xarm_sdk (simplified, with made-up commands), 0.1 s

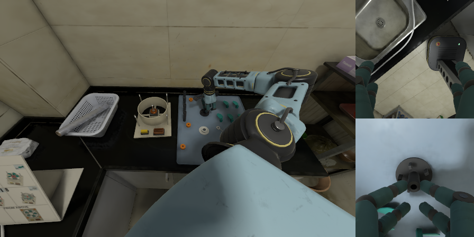R 312 -577 43, -9 -13 -99, 82 -57 0, 15, tips 19 -17 129, 19 14 129, -19 14 128, -19 -14 128. L 231 391 330, 0 0 -100, 0 -100 0, 112, tips 19 66 131, 19 -66 131, -19 -66 131, -19 66 131. Base. Head -48 51. Camera 102 -57 598, 42 -46 -78, -74 -67 0
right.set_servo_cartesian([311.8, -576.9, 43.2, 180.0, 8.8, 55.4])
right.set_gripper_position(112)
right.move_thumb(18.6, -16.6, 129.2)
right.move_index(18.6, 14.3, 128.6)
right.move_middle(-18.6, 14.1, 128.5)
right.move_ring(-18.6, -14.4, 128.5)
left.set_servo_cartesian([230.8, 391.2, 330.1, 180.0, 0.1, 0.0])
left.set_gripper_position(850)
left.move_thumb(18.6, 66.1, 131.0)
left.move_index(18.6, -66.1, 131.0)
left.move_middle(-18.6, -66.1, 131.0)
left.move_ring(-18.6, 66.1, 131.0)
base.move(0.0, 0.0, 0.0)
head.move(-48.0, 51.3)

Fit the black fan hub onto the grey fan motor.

right.set_servo_cartesian([312.0, -576.5, 43.0, 179.9, 8.6, 55.3])
right.set_gripper_position(212)
right.move_thumb(18.6, -22.0, 131.7)
right.move_index(18.6, 22.3, 131.3)
right.move_middle(-18.6, 22.2, 131.2)
right.move_ring(-18.6, -22.5, 131.2)
left.set_servo_cartesian([230.8, 391.2, 330.0, 180.0, 0.1, 0.0])
